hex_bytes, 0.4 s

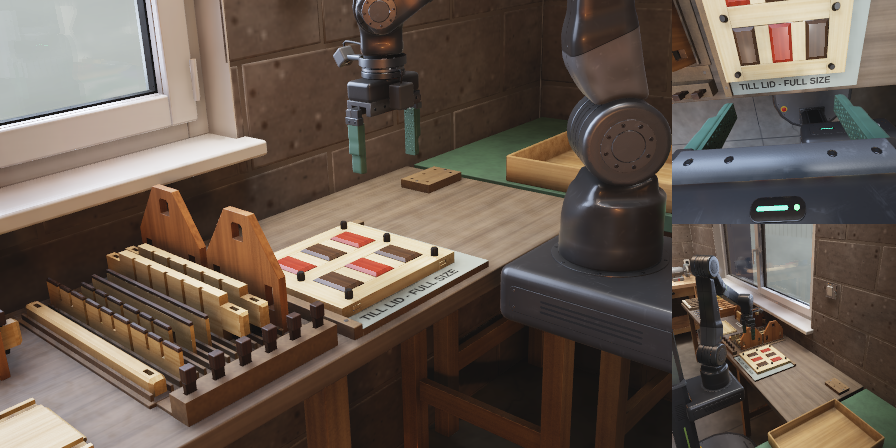R 58 329 1176, 0 100 0, 70 0 71, 110. Base. Camera 1359, -2 35 94, 100 6 0

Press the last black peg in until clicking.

done
